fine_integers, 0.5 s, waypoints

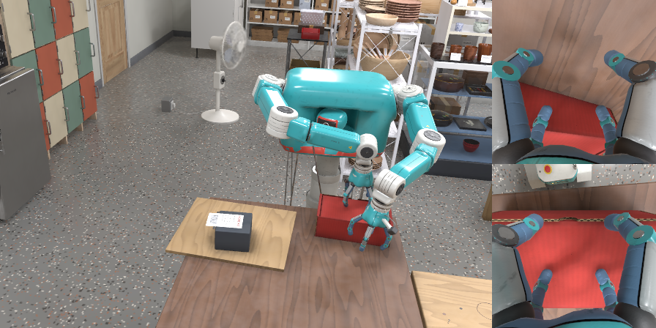R 382 74 99, -13 2 -99, 78 61 -9, 90, tips 0 -52 123, 52 0 123, 0 51 123, -52 0 123. L 582 83 70, -6 -16 -99, 92 -38 1, 90, tips 0 52 123, 52 0 123, 0 -52 123, -52 0 123. Base. Camera 1861 -228 940, -89 -6 -45, -8 100 4
38157,7424,9866,-13273,-27127,593,8980,0,-5210,12309,5163,0,12332,0,5110,12325,-5154,0,12301,58245,8265,6970,25258,16878,-2061,9017,0,5154,12323,5234,0,12290,0,-5203,12304,-5167,0,12290,0,0,0

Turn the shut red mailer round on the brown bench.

30469,5910,10131,-13880,-28380,-36,9064,0,-5208,12312,5275,0,12322,0,5210,12325,-5254,0,12301,57497,8421,6425,29910,10677,-1389,9059,0,5207,12320,5215,0,12298,0,-5212,12297,-5103,0,12372,2,0,1
